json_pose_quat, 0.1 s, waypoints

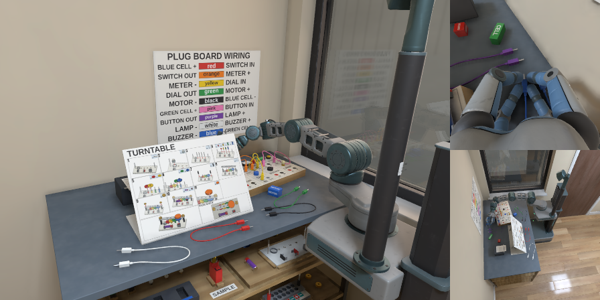R 815 177 25, 33 73 -60, 47 -68 -57, 17, tips 0 -18 157, 18 0 158, 0 18 156, -18 0 156. Base. Camera -468 866 610, 81 -49 -33, -51 -86 2
{"arm": {"position": [0.815, 0.177, 0.025], "rotation": [0.368, -0.880, -0.161, -0.254], "gripper": 0.017, "thumb": [0.000, -0.018, 0.157], "index": [0.018, 0.000, 0.158], "middle": [0.000, 0.018, 0.156], "ring": [-0.018, 0.000, 0.156]}, "base": [0.000, 0.000, 0.000]}

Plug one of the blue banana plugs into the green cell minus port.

{"arm": {"gripper": 0.009, "thumb": [0.000, -0.021, 0.157], "index": [0.022, 0.000, 0.157], "middle": [0.000, 0.016, 0.154], "ring": [-0.016, 0.000, 0.154]}}
